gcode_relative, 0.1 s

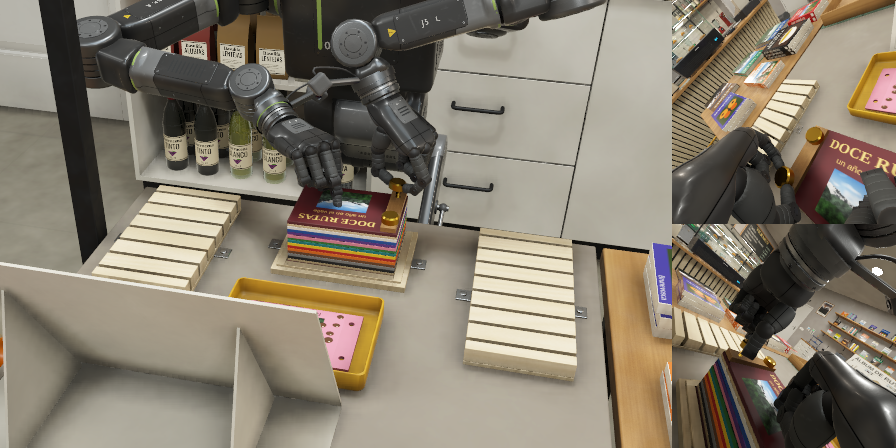R 500 61 883, 36 43 -83, 53 64 56, 0, tips 21 44 80, 17 48 124, 6 43 74, -10 40 66, -23 39 60. L 464 150 896, 0 0 -100, -47 -88 0, 10, tips 18 -29 106, 18 -64 108, 6 -45 62, -10 -43 56, -22 -42 51. Camera 1547 304 1531, -82 -19 -54, -24 97 2

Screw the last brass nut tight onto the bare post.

T2 G91 G1 X-0.5 Y0.5 Z-1.9 A0.0 B0.0 C0.0 S0.0
